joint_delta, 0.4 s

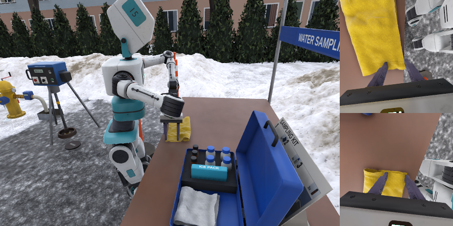R joints 80 45 -108 132 -110 76 9, 288 -154 16, -3 1 -100, -99 17 3, 62. L joints 97 30 -122 122 81 -63 -7, 323 116 17, -4 0 -100, -99 16 4, 62. Torso joints 391. Base. Camera 219 -1205 667, 6 91 -42, 100 -8 -5

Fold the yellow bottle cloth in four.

R520506517516531516500500 L520506516512527484495500
